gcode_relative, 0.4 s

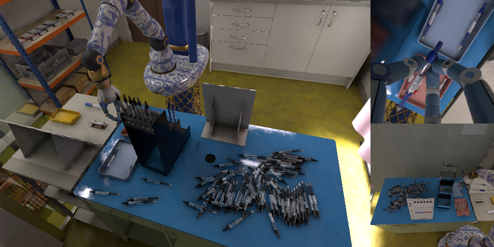R 590 85 227, 13 20 -97, 5 -98 -19, 7, tips 0 -19 147, 6 4 147, -7 5 147. Base. Camera 1039 642 858, -60 -33 -73, -41 91 -7

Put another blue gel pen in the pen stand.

G91 G1 X-37.5 Y-2.7 Z86.8 A13.1 B-9.5 C1.8 S0.0
